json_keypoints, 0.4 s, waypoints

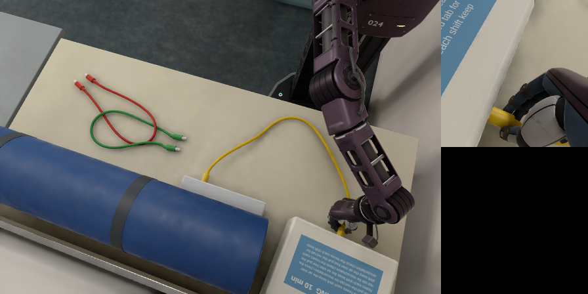R 635 -36 61, 41 30 -86, -37 -81 -45, 10, tips 11 29 104, 19 53 106, 6 51 105, -9 36 47, -18 35 43. Base. Camera 723 -300 898, -29 -10 -95, -17 98 -5
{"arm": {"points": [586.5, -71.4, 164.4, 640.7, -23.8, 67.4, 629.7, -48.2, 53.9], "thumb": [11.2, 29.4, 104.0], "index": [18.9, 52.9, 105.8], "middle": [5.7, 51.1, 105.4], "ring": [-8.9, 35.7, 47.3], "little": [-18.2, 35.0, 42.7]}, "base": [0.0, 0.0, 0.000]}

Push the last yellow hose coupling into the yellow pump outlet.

{"arm": {"points": [594.9, -55.5, 170.1, 643.9, -27.3, 63.7, 636.3, -44.6, 57.5], "thumb": [15.4, 53.8, 93.1], "index": [17.4, 38.0, 100.5], "middle": [4.7, 37.5, 99.0], "ring": [-8.6, 35.6, 47.0], "little": [-17.6, 34.0, 43.7]}, "base": [-0.3, -0.2, 0.000]}
